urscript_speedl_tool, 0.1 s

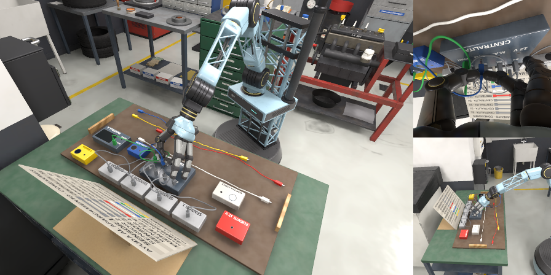R -126 627 541, -45 73 -51, 68 -9 -72, 4, tips 0 -16 158, 30 94 176, 0 12 161, -30 95 176. Base. Camera 704, 3 68 73, 100 -5 0

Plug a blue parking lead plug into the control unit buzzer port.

speedl(in_tool([0.003, -0.003, 0.007, 0.00, 0.00, 0.00]), a=5)
rq_move(255)
set_thumb([0.000, 0.010, -0.010])
set_index([0.000, 0.000, 0.000])
set_middle([0.000, -0.030, -0.020])
set_ring([0.000, 0.000, 0.000])
set_base([0.000, 0.000, 0.00])
